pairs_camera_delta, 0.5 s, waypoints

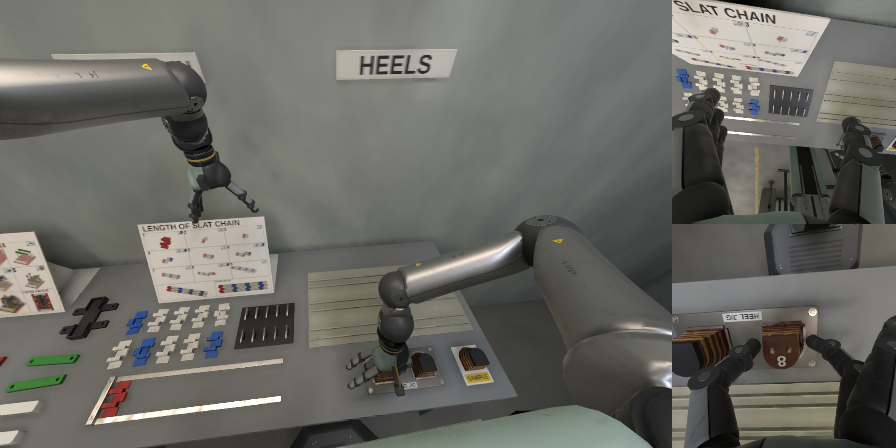R 138 407 616, 4 83 55, -99 9 -7, 50, tips 0 -35 145, 23 101 131, 0 32 147, -23 99 132. L -301 -38 609, 0 72 69, 99 -10 10, 126, tips 0 76 145, 23 -74 147, 0 -74 147, -23 -74 147. Base. Camera 1593, 0 -72 -69

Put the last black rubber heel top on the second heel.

R: position x=+1 y=-12 z=+0 rotation rx=+0.4 ry=+0.4 rz=+0.4 grip=+1 thumb thumb_x=+0 thumb_y=+1 thumb_z=+0 index index_x=+0 index_y=+2 index_z=-1 middle middle_x=+0 middle_y=+1 middle_z=+0 ring ring_x=+0 ring_y=+3 ring_z=-3 | L: position x=+0 y=+0 z=+0 rotation rx=+0.1 ry=+0.0 rz=+0.0 | base forward=+0 left=+0 turn_left=+0.0
